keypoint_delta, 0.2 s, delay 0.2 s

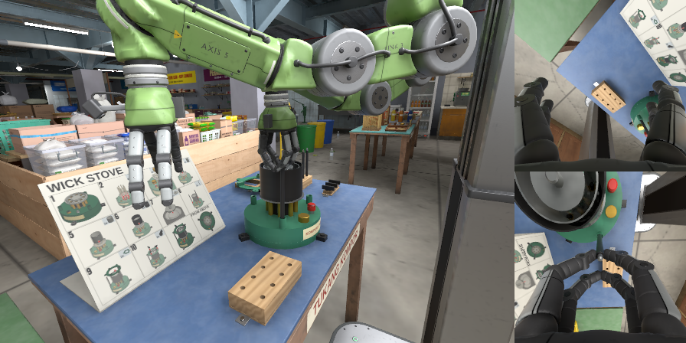R 50 171 643, 3 100 2, 83 -1 -55, 5, tips 18 -10 145, 18 11 146, -18 5 145, -18 -4 145. L -162 129 399, 0 100 0, -20 0 98, 126, tips 18 83 141, 18 -82 142, -18 -82 142, -18 83 142. Base. Camera 1186, -1 28 96, 100 4 0

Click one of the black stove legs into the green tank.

R500527500503500498495500503t500521488i500467480m500470480r500530479 L500500500t500500500i500499500m500500500r500500500 B500500500
